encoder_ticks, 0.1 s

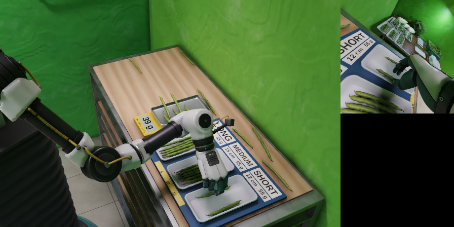R joints 16 40 74 2 -102 101, 362 -618 55, 0 0 -100, -43 -90 0, 15, tips 15 32 125, 24 62 126, 7 62 126, -9 41 64, -21 39 58. Torso joints 428. Base. Camera -281 -968 966, 59 49 -65, 64 -77 0
2228,2501,2890,2067,891,3192,15,15,32,125,24,62,126,7,62,126,-9,41,64,-21,39,58,428,0,0,2048

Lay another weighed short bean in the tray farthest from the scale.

2243,2485,2938,2041,865,3127,15,15,32,125,24,62,126,7,62,126,-10,41,63,-21,39,58,428,0,0,2048
